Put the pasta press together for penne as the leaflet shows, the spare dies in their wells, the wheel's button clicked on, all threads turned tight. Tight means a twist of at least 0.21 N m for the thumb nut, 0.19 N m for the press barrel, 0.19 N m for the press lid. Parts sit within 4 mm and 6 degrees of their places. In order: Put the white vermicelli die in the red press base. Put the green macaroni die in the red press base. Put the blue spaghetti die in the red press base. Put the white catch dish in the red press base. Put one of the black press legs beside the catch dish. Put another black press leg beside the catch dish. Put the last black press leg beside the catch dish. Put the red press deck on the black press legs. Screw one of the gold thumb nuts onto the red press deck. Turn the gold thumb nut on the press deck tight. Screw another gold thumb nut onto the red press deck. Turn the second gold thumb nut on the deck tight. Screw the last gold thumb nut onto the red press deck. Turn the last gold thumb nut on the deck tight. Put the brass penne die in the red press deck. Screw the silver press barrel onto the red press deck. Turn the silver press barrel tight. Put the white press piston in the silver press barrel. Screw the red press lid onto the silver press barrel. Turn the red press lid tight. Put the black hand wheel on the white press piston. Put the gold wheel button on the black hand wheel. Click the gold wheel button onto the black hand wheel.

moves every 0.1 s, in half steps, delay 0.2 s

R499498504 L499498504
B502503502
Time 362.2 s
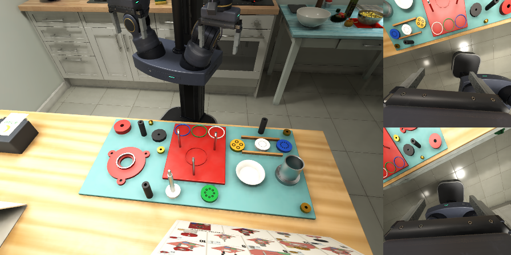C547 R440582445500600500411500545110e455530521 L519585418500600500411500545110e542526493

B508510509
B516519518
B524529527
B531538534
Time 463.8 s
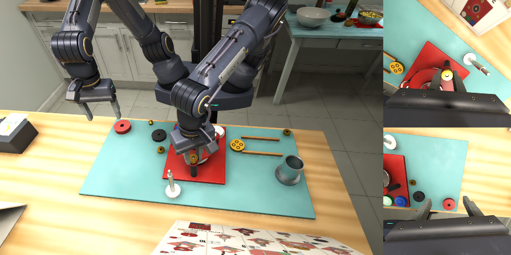C547 R427614366500600500400500494078e427531441 L497629335500600499402500478026e546548393

L503500505502622500500
L504500503500622500500
L504500503500624500500
L504500503500624500500
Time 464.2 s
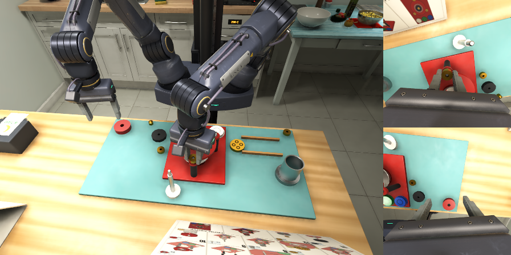C547 R427614366500600500400500494078e427531441 L497629335500600500421500561026e551551389

L504500503500622500500
L504500503500626500500e518524481
L504500503500626498500
L504500503500622498500
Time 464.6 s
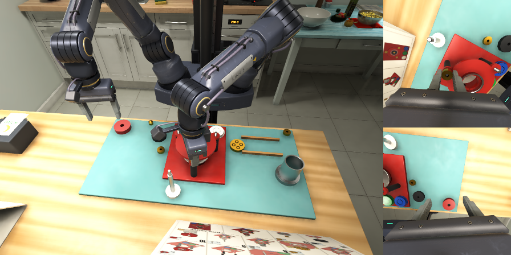C547 R427614366500600500400500494078e427531441 L497629335500600500498500600026e555554386

L504500503500624500500
L504500503500624500500
L504500503500624500500
L504500503500624500500e514524482
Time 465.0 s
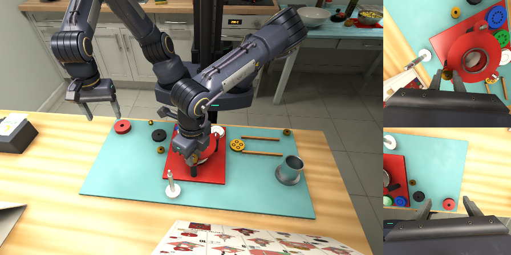C547 R427613366500600500400500494078e427531441 L497629335500600500576500565026e558558384

L504500503500624500500
L504500503500624500500
L504500503500618500511
L504500503500572500500
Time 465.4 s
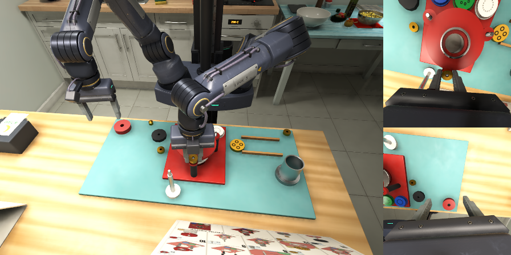C547 R427614366500600500400500494078e427531441 L497629335500600500598500481026e560562381

L504500503500528498500
hold
L504500503500500500500
hold
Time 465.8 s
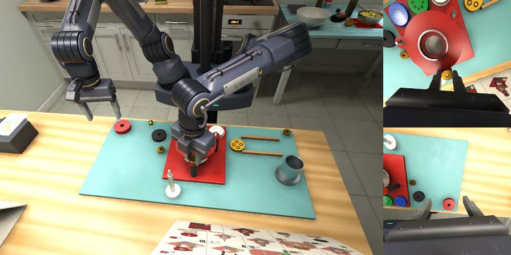C547 R427614366500600500400500494078e427531441 L497629335500600500581500441026e561563380

hold
L500498502
hold
hold
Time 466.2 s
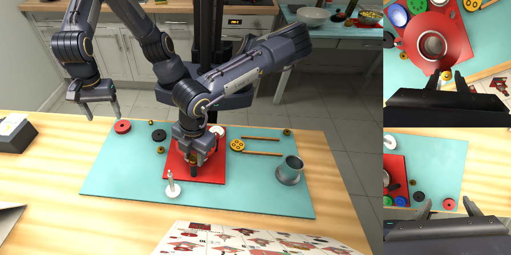C547 R427613366500600500400500494078e427531441 L497629335500600500581500441037e561563380

hold
L502498502500452500500
L502498502500406500500e491492504
L502498502500386500500
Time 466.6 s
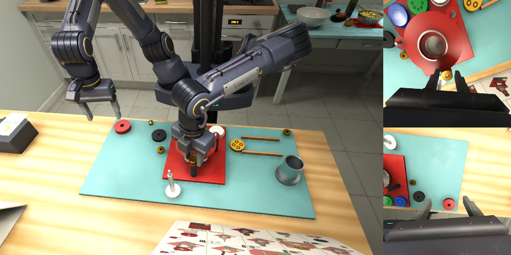C547 R427614366500600500400500494078e427531441 L497629335500600500587500451037e561563380

L502498502500384500500
L502498500500384500500
L502498500500382500500
L500498502500382500500
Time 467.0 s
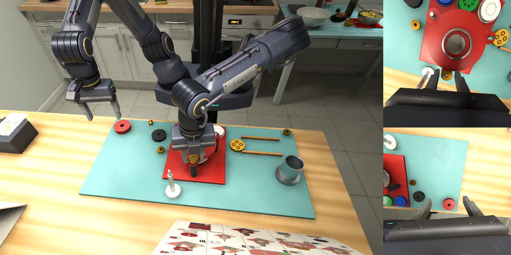C547 R427613366500600500400500494078e427531441 L497629335500600500595500531037e559559383

L502498502498382500500e488488508
L502498502498382500500
L502500502500384500500
L502498502500384500500
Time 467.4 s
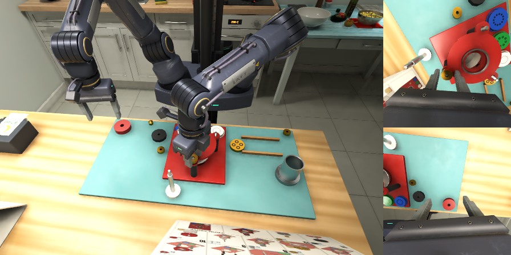C547 R427613366500600500400500494078e427531441 L497629335500600500539500592037e556556385

L502498502500382500500
L502498502500382500500
L502498502500382500500
L502498500500384500500
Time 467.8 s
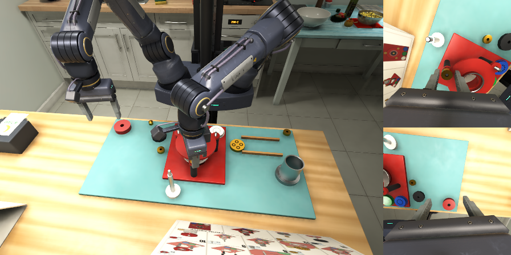C547 R427614366500600500400500494078e427531441 L497629335500600500467500594037e553553387

L502498502498382500500
L502500502500384500500
L502500502500382500500e484492509
L502498500500384500500
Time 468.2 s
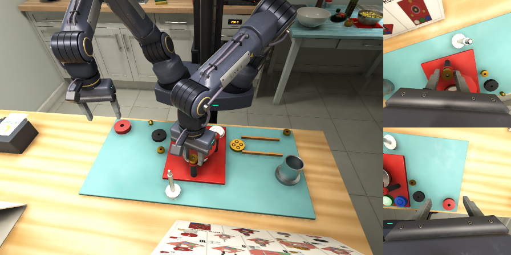C547 R427614366500600500400500494078e427531441 L497629336500600500404500527037e548549391

L502498502500382500500
L502498502498382500500
L502498502498382500500
L502498502500384500500
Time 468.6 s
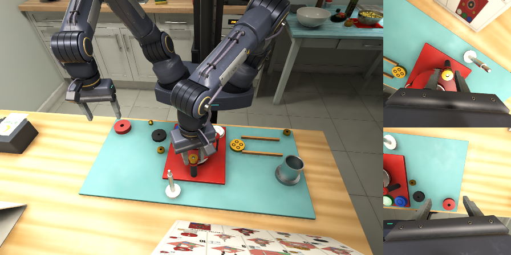C547 R427614366500600500400500494078e427531441 L497629335500600500416500446037e544547394

L502498502500382500500
L502500502500380500500
L502498502498388500477
L502498500498430500500
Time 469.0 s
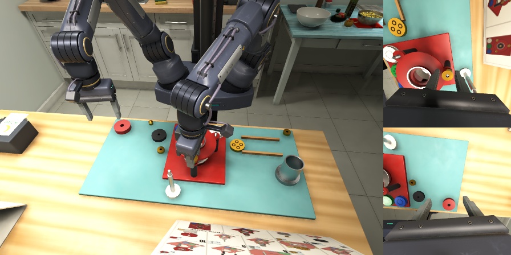C547 R427614366500600500400500494078e427531441 L497629335500600500484500401037e539546397

L502498502500474500500
hold
hold
L502500502
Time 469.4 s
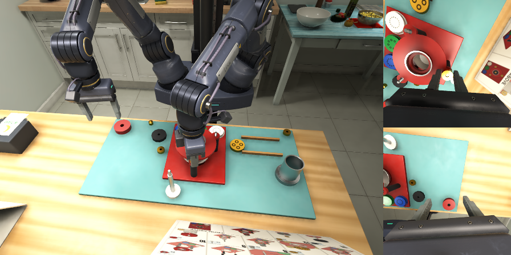C547 R427614366500600500400500494078e427531441 L497629335500600500516500401026e536545398

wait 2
L502500502500550500500e518506489
L502500502500600500500
L502500502500624502500
L502500502502624502500
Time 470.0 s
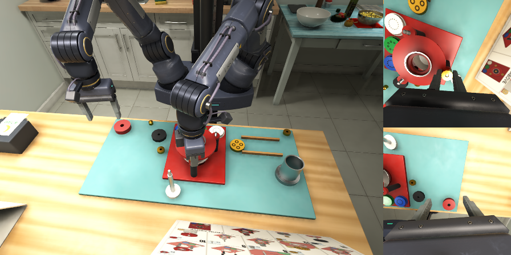C547 R427614366500600500400500494078e427531441 L497629335501600500492500400026e539546397

L501500504502622500500
L501500504500626500500
L501500504500628500500
L504500503500628500500
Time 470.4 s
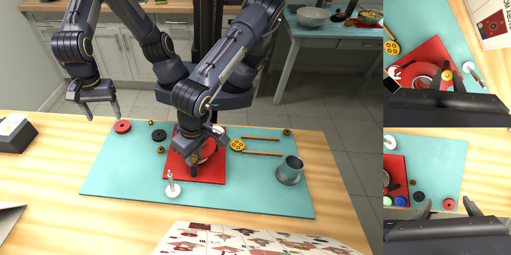C547 R427614366500600500400500494078e427531441 L497629335500600500418500443026e544547394

L504500503500626500500
L504500503500626500500
L504500503500624500500
L504500503500626500500e522520480
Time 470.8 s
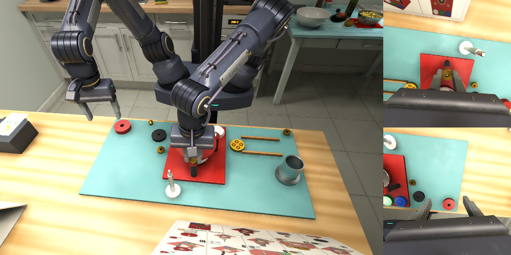C547 R427614366500600500400500494078e427531441 L497629335500600500404500529025e549550391

L504500503500622500500
L504500503500626500500
L504500503500624500500
L504500503500626500500
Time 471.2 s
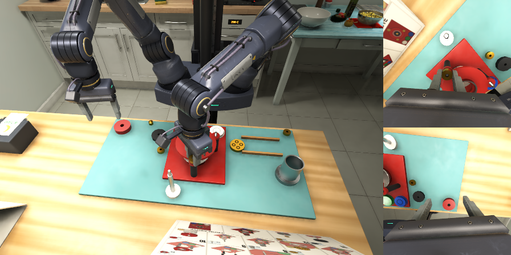C547 R427614366500600500400500494078e427531441 L497629335500600500463500593025e553553387

L504500503500624500500
L504500503500622500500e516522483
L504500503500626500500
L504500503500624500500
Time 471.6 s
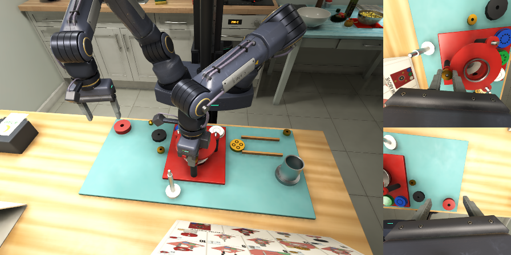C547 R427614366500600500400500494078e427531441 L497629335500600500550500586025e557557384

L504500503500626500500
L504500503500626500500
L504500503500626500500e511526484
L504500503500616500512
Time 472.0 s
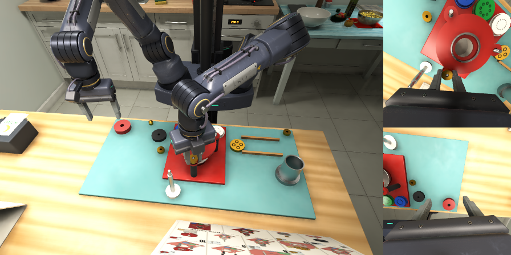C547 R427614366500600500400500494078e427531441 L497629335500600500599500514025e559560382

L504500503500576500500
hold
L504500503500504500500
hold
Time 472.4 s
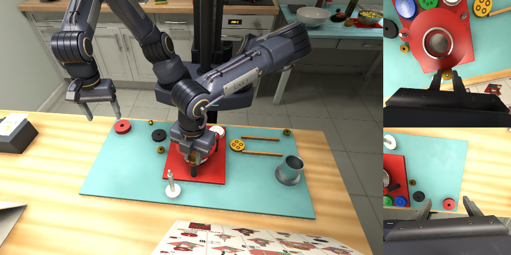C547 R427614366500600500400500494078e427531441 L497629335500600500587500451027e561563380

hold
L500498502500452500500
L500498502500404500500
L502498502498382500500
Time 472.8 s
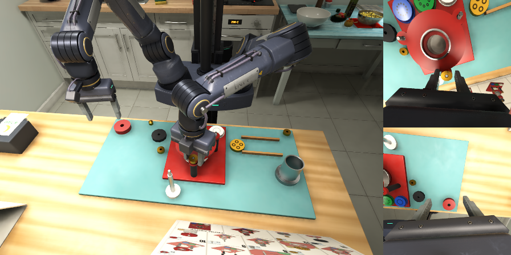C547 R427614366500600500400500494078e427531441 L497630335500600500592500460037e561563380

L502498502498382500500e490486508
L502498502500384500500
L502498500500382500500
L502498500500382500500
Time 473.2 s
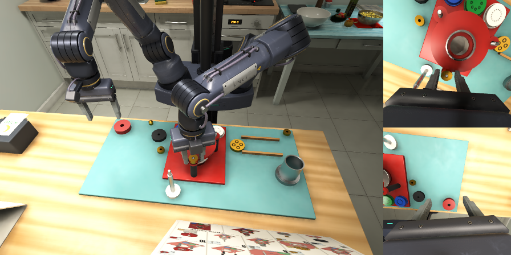C547 R427613366500600500400500494078e427531441 L497630335500600500590500543037e558559383

L502498502500382500500
L502498502500380500500
L502498502498382500500
L502498502498382500500e486490508
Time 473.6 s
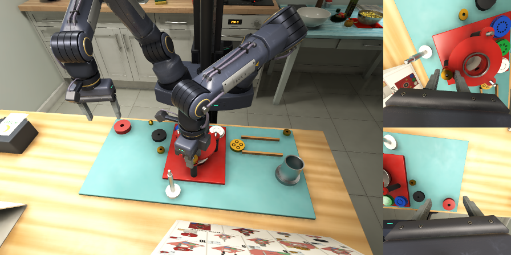C547 R427614366500600500400500494078e427531441 L497629335500600500527500596037e555555386

L500498502500384500500
L502500500500382500500
L502498502500382500500
L502498502500382500500
